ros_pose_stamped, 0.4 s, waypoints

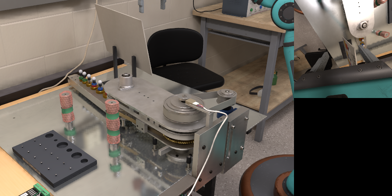R 324 -659 442, -1 0 -100, 99 -14 -1, 94. Base. Camera 1276 354 730, -60 -66 -45, -74 67 0
pose: {position: {x: 0.3240, y: -0.6586, z: 0.4423}, orientation: {x: -0.754, y: -0.656, z: 0.003, w: 0.003}}
gripper: {position: 0.0941}
base: {forward: 0.0000, left: 0.0000, turn_left: 0.000}

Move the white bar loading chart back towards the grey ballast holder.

pose: {position: {x: 0.2882, y: -0.5717, z: 0.4423}, orientation: {x: -0.756, y: -0.655, z: 0.008, w: -0.001}}
gripper: {position: 0.1091}
base: {forward: -0.0002, left: -0.0001, turn_left: 0.000}
